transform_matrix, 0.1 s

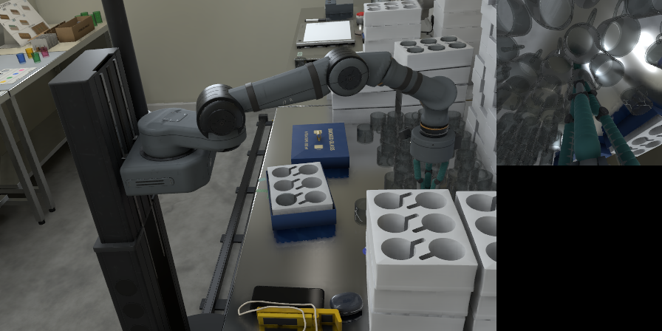R 702 26 35, -1 0 -100, -23 -97 0, 18. Base. Camera 376 -1042 796, -11 86 -50, 99 6 -11
matrix: 0.973 -0.233 -0.005 0.702 -0.233 -0.973 0.004 0.026 -0.006 -0.003 -1.000 0.035; gripper: 0.018
base: 0.000 0.000 0.000

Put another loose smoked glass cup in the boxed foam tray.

matrix: 0.973 -0.232 -0.006 0.701 -0.232 -0.973 0.004 0.026 -0.006 -0.002 -1.000 0.075; gripper: 0.023
